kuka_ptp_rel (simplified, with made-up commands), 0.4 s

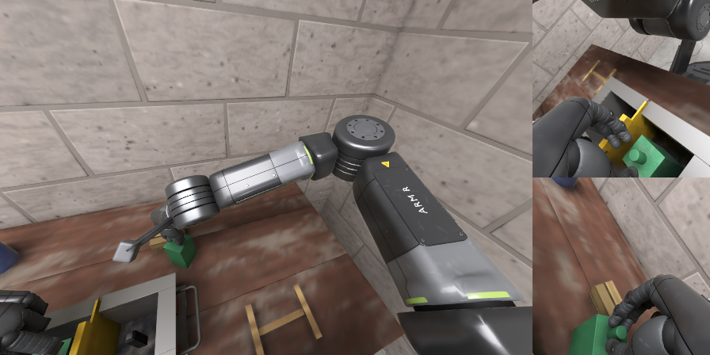R joints 113 18 -103 111 -118 60 -110, 476 63 109, 0 0 -100, 82 57 0, 12, tips 15 32 124, 24 58 125, 6 59 125, -10 40 67, -22 39 60. L joints 58 73 -33 125 122 -91 -59, 319 249 151, 0 0 -100, 36 93 0, 28, tips 14 -26 124, 24 -68 126, 6 -70 125, -10 -42 59, -22 -40 54. Torso joints 156. Base. Camera 182 -32 528, 69 -32 -65, -36 -93 8

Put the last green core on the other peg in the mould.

R: PTP_REL {A1 -0.01, A2 0.05, A3 -0.01, A4 0.08, A5 -0.07, A6 0.01, A7 0.05}
R: GRIP(0.0)
R: SET_thumb({thumb_x 0.7, thumb_y 6.9, thumb_z -1.6})
R: SET_index({index_x -0.7, index_y -3.4, index_z -1.0})
R: SET_middle({middle_x 0.1, middle_y -2.7, middle_z -1.0})
R: SET_ring({ring_x 0.0, ring_y -0.1, ring_z -2.3})
R: SET_little({little_x 0.4, little_y 0.5, little_z -1.0})
L: PTP_REL {A1 0.63, A2 2.72, A3 1.58, A4 0.34, A5 -1.50, A6 5.53, A7 10.10}
L: GRIP(29.1)
L: SET_thumb({thumb_x 0.9, thumb_y 0.3, thumb_z 0.0})
L: SET_middle({middle_x 0.0, middle_y 1.2, middle_z 0.0})
L: SET_ring({ring_x 0.1, ring_y 1.4, ring_z 3.8})
L: SET_little({little_x -0.3, little_y 0.8, little_z 4.0})
